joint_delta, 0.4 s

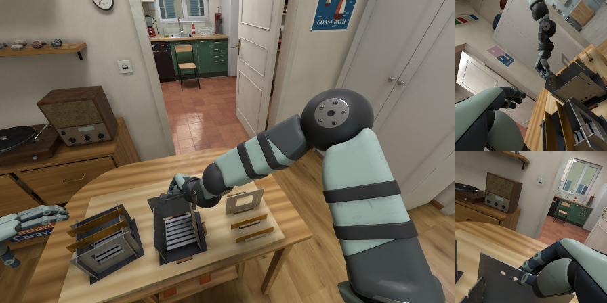R joints 132 11 44 115 25 29 23, 528 29 177, 17 53 -83, 99 -11 13, 0, tips 13 35 104, 20 43 106, 5 44 105, -8 36 47. L joints 169 86 21 106 41 -43 -109, 445 306 233, 19 -37 -91, -42 81 -42, 81, tips 13 22 96, 18 -101 97, 3 -102 98, -10 -102 95. Torso joints 740. Base. Camera 136 -24 644, 73 -25 -63, -32 -95 0

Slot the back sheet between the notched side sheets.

R469494484498481532486500t506535476i494479488m498481488r500500500 L500500500500500500500500t500500500i500500500m500500499r500500500 B500500500
